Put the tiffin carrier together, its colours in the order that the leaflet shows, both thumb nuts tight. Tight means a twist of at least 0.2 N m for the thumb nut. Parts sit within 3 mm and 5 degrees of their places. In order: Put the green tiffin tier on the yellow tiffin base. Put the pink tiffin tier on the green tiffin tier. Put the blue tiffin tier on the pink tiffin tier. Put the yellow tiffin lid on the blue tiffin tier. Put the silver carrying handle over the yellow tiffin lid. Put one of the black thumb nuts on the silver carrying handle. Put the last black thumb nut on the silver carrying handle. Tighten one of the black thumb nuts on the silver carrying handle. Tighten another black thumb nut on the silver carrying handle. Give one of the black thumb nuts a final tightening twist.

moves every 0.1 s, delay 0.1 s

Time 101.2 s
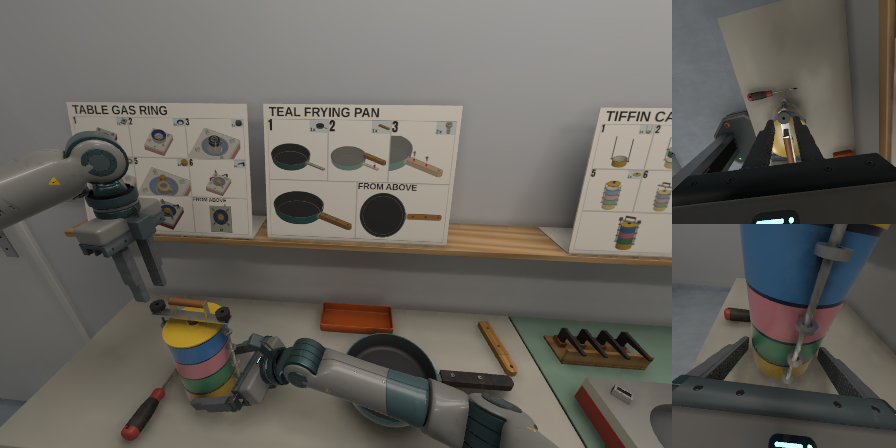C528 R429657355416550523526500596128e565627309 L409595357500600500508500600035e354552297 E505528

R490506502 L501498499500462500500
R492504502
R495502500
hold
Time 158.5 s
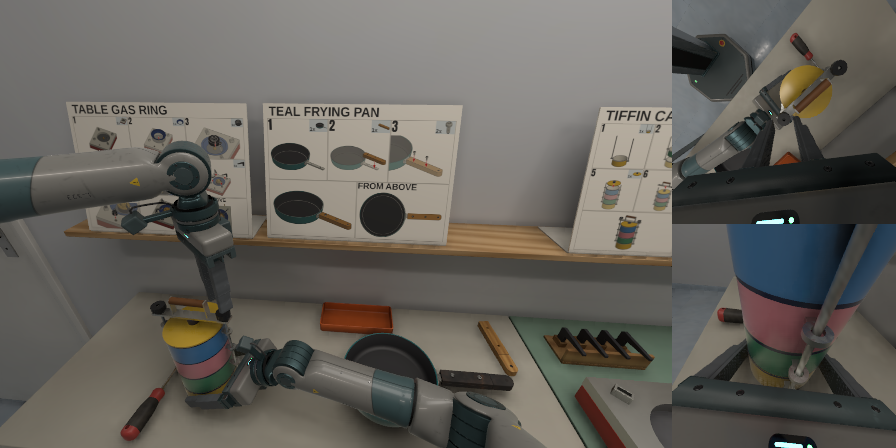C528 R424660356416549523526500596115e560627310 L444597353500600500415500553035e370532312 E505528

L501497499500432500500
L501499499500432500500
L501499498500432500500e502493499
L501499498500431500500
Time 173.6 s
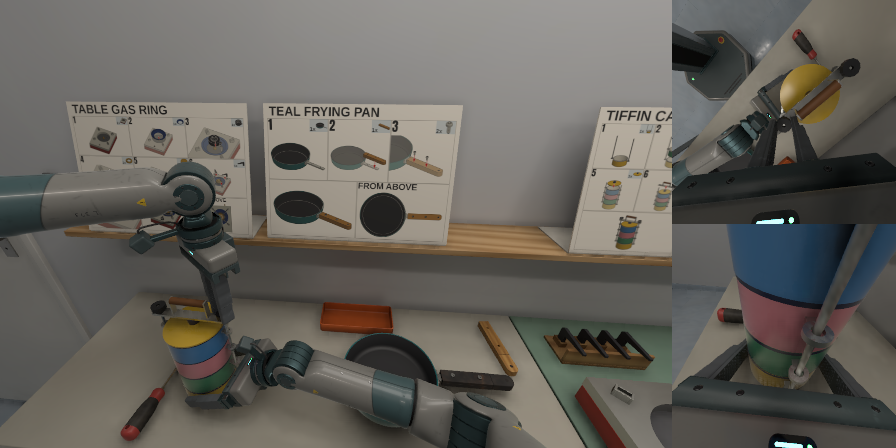C528 R424660356416549523527500596115e560627309 L444606352500600500439500579026e370538313 E505528

hold
hold
hold
L501498499500500500515
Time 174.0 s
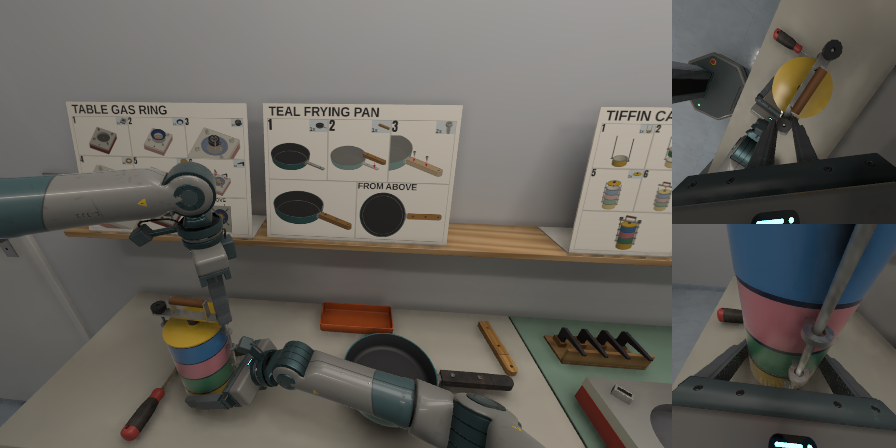C528 R424660356416549523527500596115e560627309 L444606352500600500448500585026e370538313 E505528

L501498499500500500509
hold
hold
L501497499
L501488499
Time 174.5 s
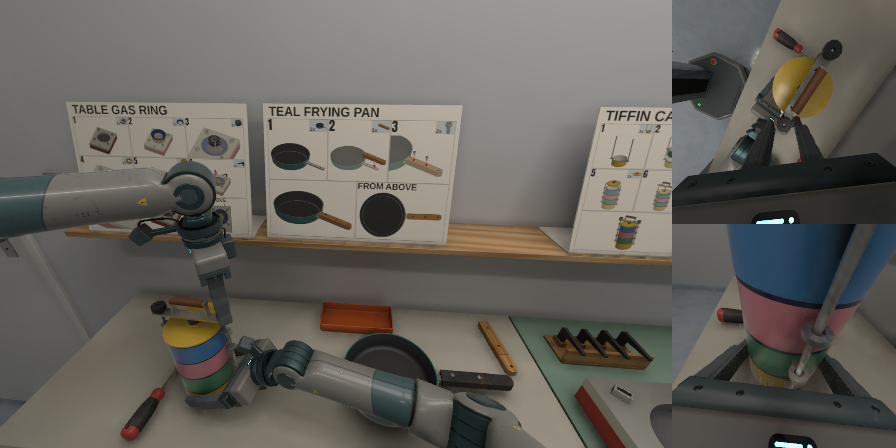C528 R424660356416549523527500596115e560627310 L444606353500600500448500585035e370538313 E505528

L501479499501495500500
L501474499501475500500e502485497
L501478498500453500500e503483497
L501485498500439500500e503485498
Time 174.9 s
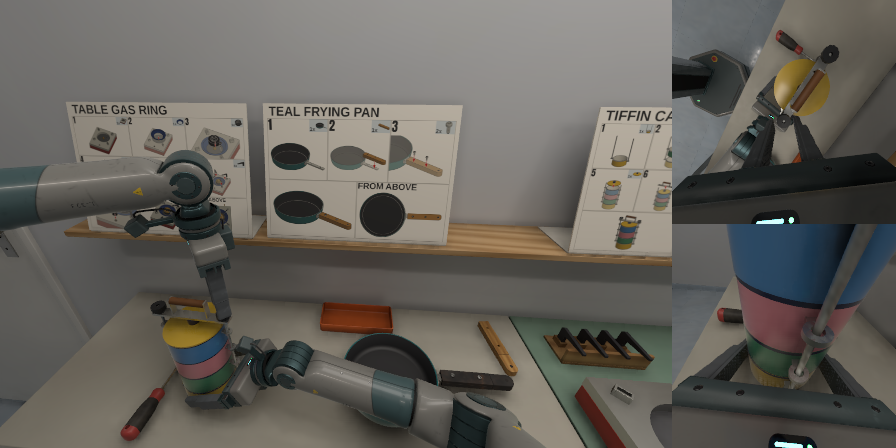C528 R424660356416549523527500596115e560627310 L444600353500600500440500580035e370535312 E505528

L501493499500434500500e503489499
L501498499500433500500e502492499
L501499499500433500500
L501499499500433500500
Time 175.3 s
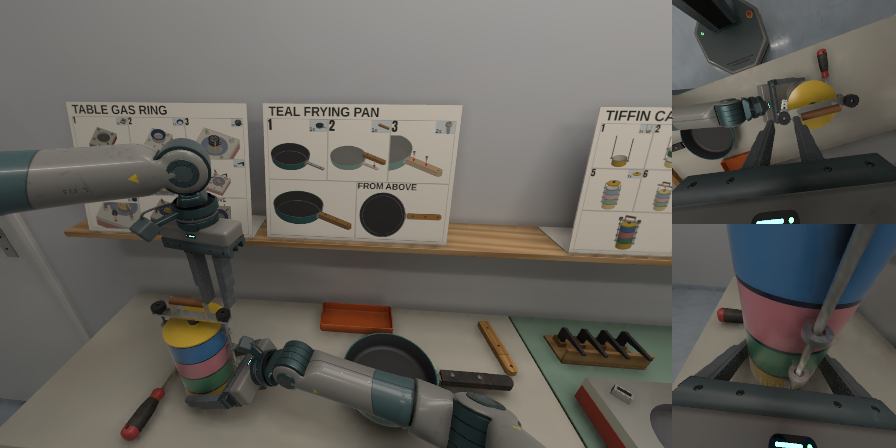C528 R424660356416549523527500596115e560627310 L444597353500600500401500515035e370530311 E505528

L501498499500433500500e502492499
L501499499500433500500
L501499498500433500500e502489498
L501499498500433500500
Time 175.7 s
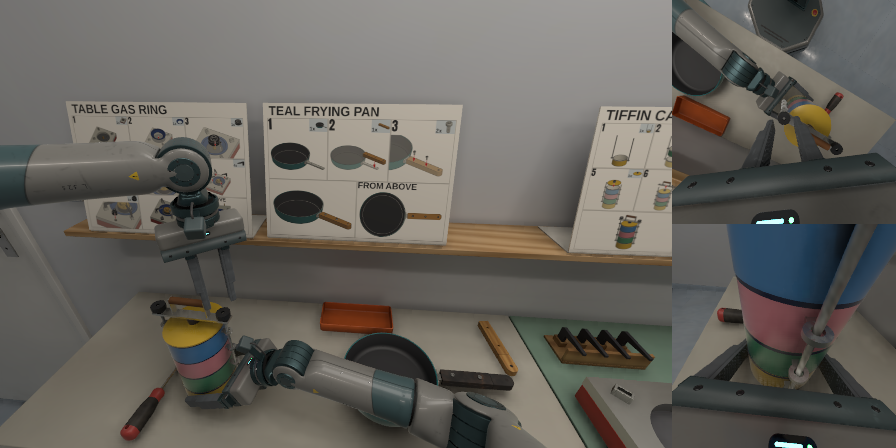C528 R424660356416549523527500596115e560627310 L444597353499600500428500430035e371526310 E505528

L501498499501433500500
L500499499501433500500e501491497
L501499499501433500500
L501499499500433499500e503489497
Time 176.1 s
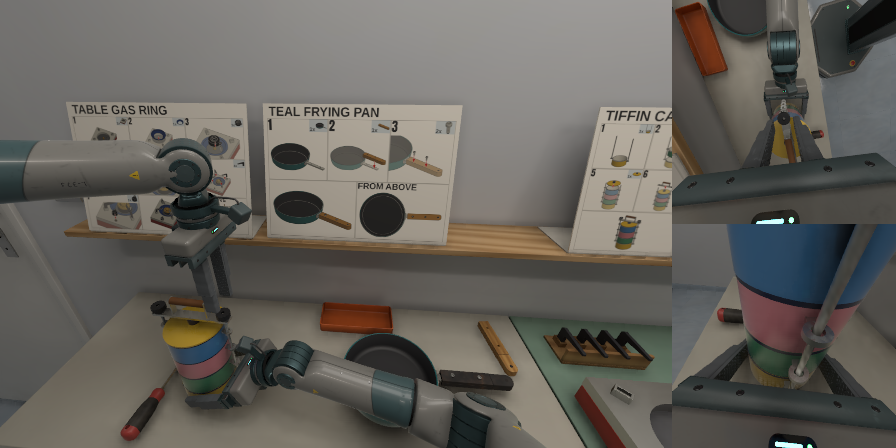C528 R424660356416549523527500596115e560627310 L444597353499600500492500400035e372524310 E505528

L501498499500433500500
L501499499500433500500
L501499499501433500500e504488498
L501499498501433500500
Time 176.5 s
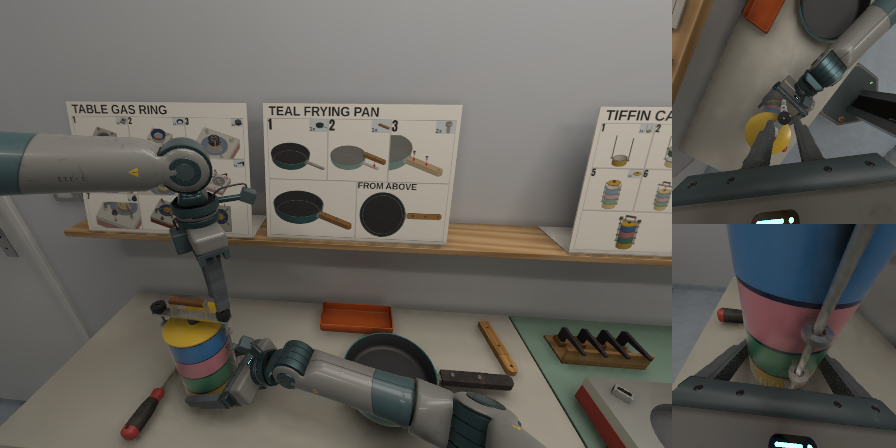C528 R424660356416549523527500596115e560627310 L444597353500600500575500434035e373519308 E505528

L501498498501433500500
L501499498500433500500e506488498
L501499499500433500500
L501499499500433500500
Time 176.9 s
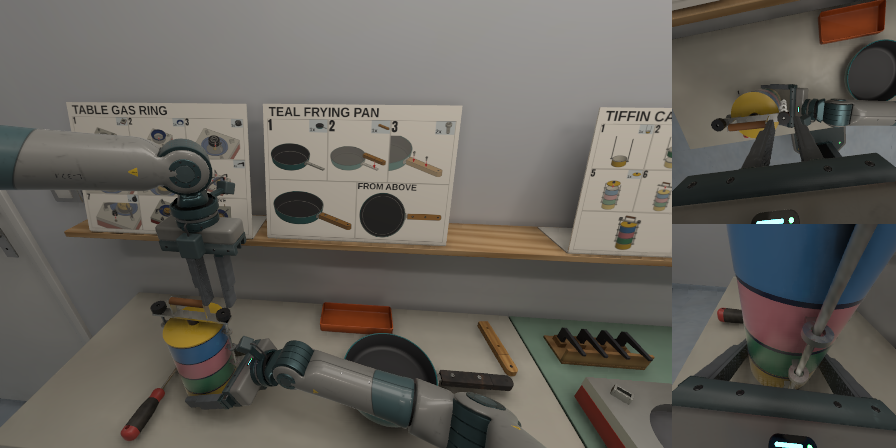C528 R424660356416549523526500596115e560627310 L444597352500600500600500500035e374516307 E505528

L501500499500439500500
L500506498500458500500
L501513499e499511506
L501520499e498517509
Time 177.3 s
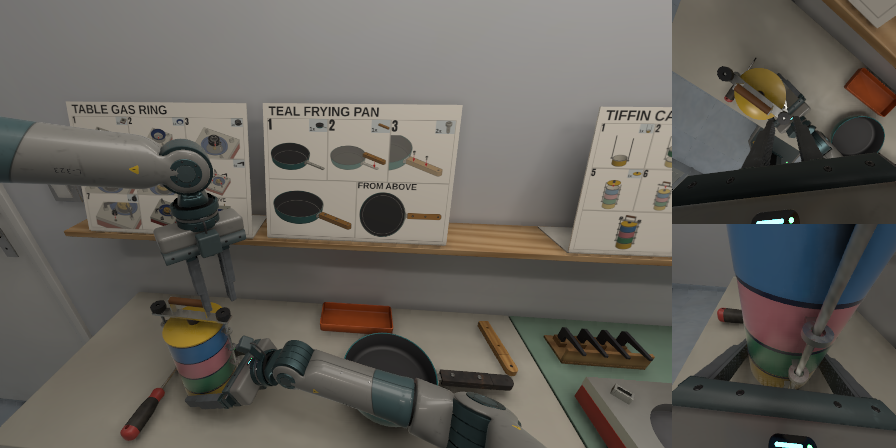C528 R424660356416549523527500596115e560627310 L444598352500600500574500567035e375512306 E505528

L501521499
L501516499
L501509498
hold
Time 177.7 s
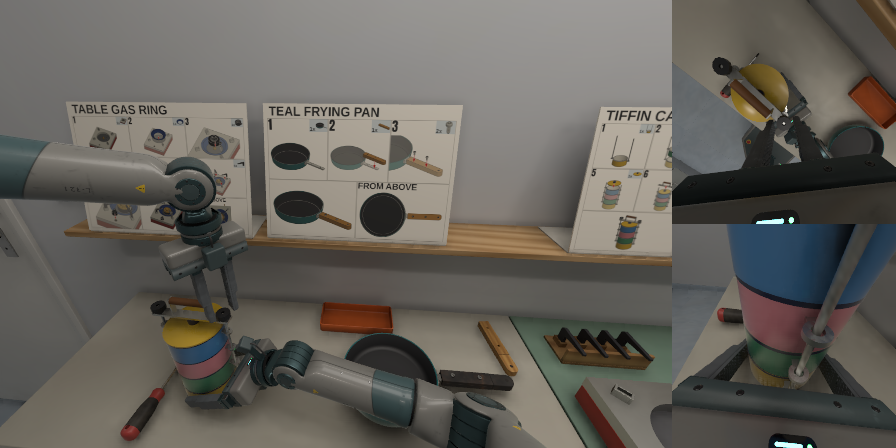C528 R424660356416549523527500596115e560627309 L444605352500600500571500570035e375517309 E505528

hold
L501500499
hold
hold
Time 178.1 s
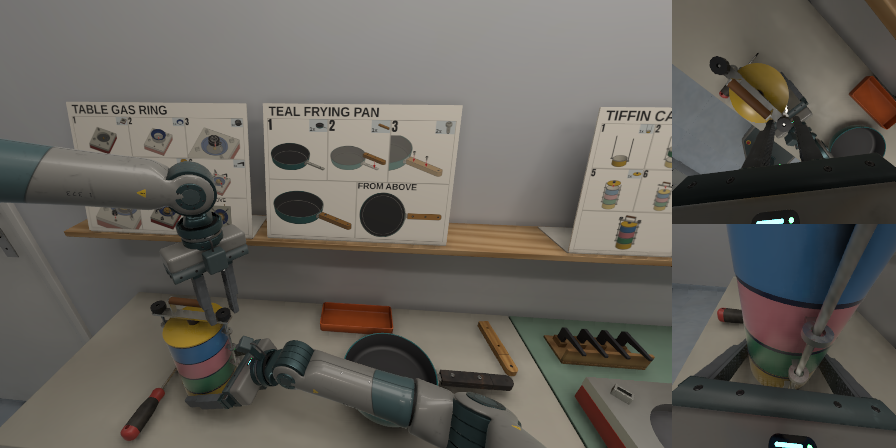C528 R424660356416549523526500596115e560627310 L444606352500600500571500570035e374518309 E505528

L501499499500500500465
hold
hold
hold
L501498499500505500500
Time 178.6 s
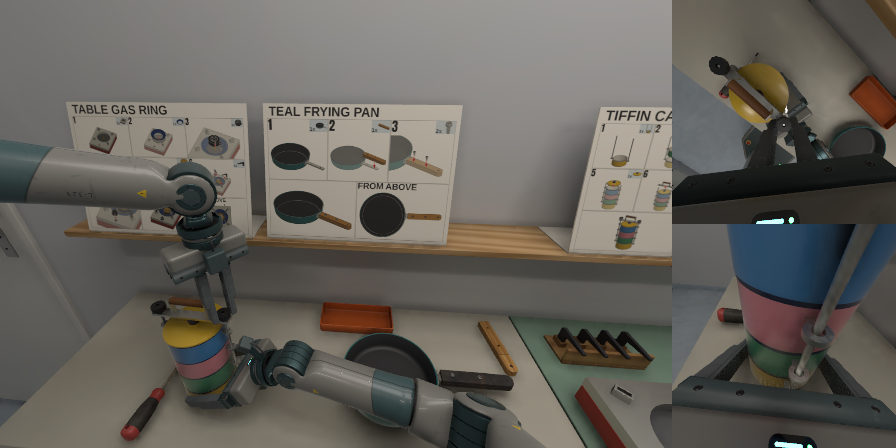C528 R424660356416549523526500596115e560627310 L444606353500600500571500570025e374518309 E505528

L501498499500525500500
L501498499500546500500
L501499499500561500500e497511503
L501499499500565500500
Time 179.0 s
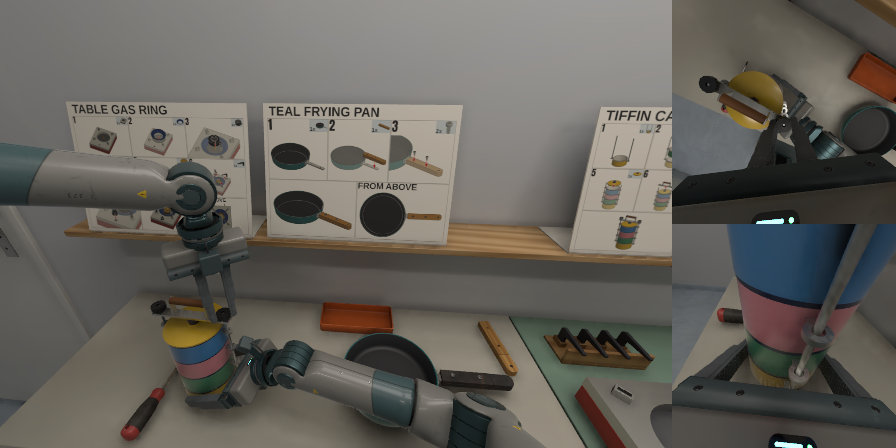C528 R424660356416549523527500596115e560627309 L444606352500600500591500542025e374519309 E505528

L501499499500567500500
L501499499500565500500e497511503
L501499499500557500500
L501499499500548500500
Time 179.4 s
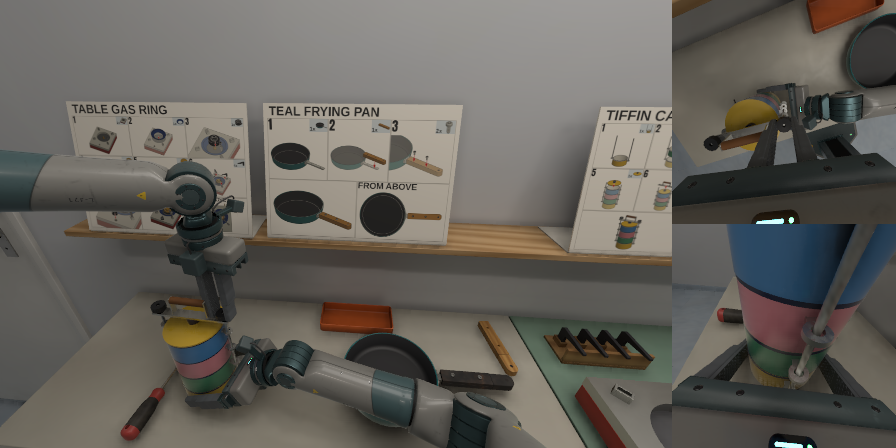C528 R424660356416549523527500596115e560627309 L444606353500600500590500457025e372524310 E505528

L501499499500542500500
L501498499500540500500e500505502
L502499499500539500500
L502499499500540500500
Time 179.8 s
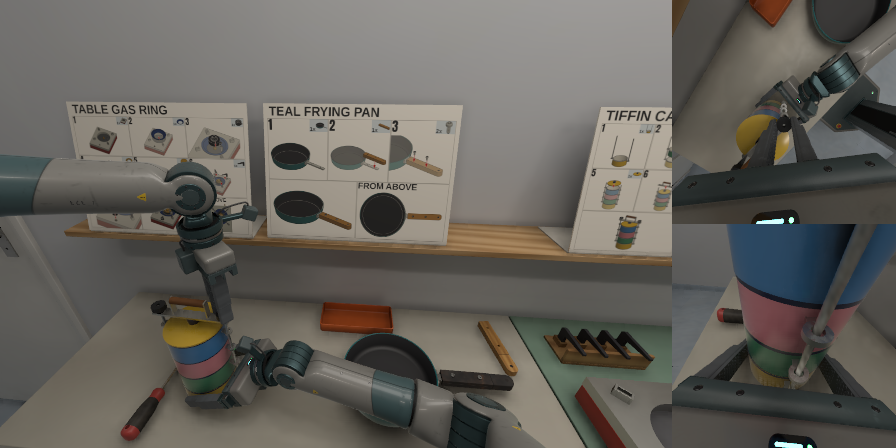C528 R424660356416549523527500596115e560627309 L444606353500600500559500419025e372526311 E505528

L502499499500540500500
L501498499500540500500
L501499498500540500500e499505501
L501499498500538500500
